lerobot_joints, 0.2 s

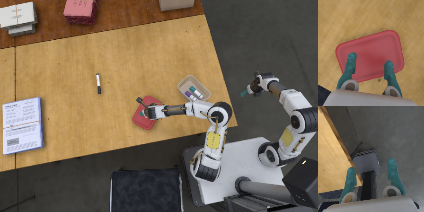R joints -4 15 -6 120 2 45 -4, 411 -190 85, 0 0 -100, 0 -100 0, 72. L joints -29 51 -74 119 -98 -47 -69, 427 403 65, 34 18 -92, 36 -93 -5, 64. Torso joints 512. Camera 93 380 1264, 28 -4 -96, -19 -98 -2
{"right_j1.pos": -3.8, "right_j2.pos": 14.9, "right_j3.pos": -6.2, "right_j4.pos": 119.9, "right_j5.pos": 2.1, "right_j6.pos": 45.3, "right_j7.pos": -3.6, "right_grip.pos": 100, "left_j1.pos": -29.0, "left_j2.pos": 50.7, "left_j3.pos": -73.6, "left_j4.pos": 119.5, "left_j5.pos": -97.9, "left_j6.pos": -46.6, "left_j7.pos": -69.3, "left_grip.pos": 89, "t1.pos": 512.4}

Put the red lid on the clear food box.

{"right_j1.pos": -3.8, "right_j2.pos": 14.9, "right_j3.pos": -6.2, "right_j4.pos": 119.9, "right_j5.pos": 2.1, "right_j6.pos": 45.2, "right_j7.pos": -3.7, "right_grip.pos": 100, "left_j1.pos": -33.6, "left_j2.pos": 57.8, "left_j3.pos": -76.3, "left_j4.pos": 113.4, "left_j5.pos": -107.1, "left_j6.pos": -49.4, "left_j7.pos": -47.3, "left_grip.pos": 36, "t1.pos": 512.4}
